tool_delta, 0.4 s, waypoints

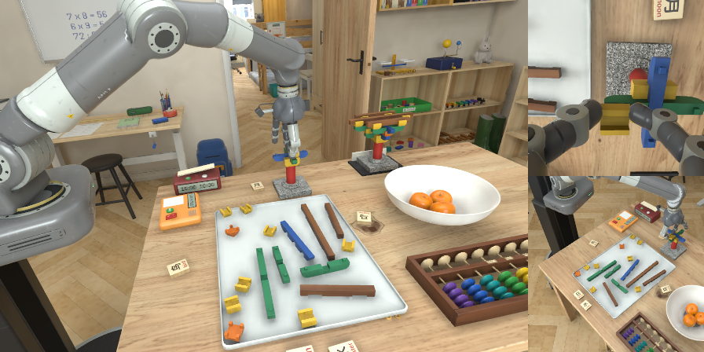R 59 376 925, 1 100 5, -18 -5 98, 24, tips 0 -25 176, 30 99 175, 0 22 178, -30 100 174. Base. Camera 552, -3 45 89, 100 7 0

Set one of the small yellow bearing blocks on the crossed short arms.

R499500506500500500486t500516494i500500500m500475490r500500500 B500500501
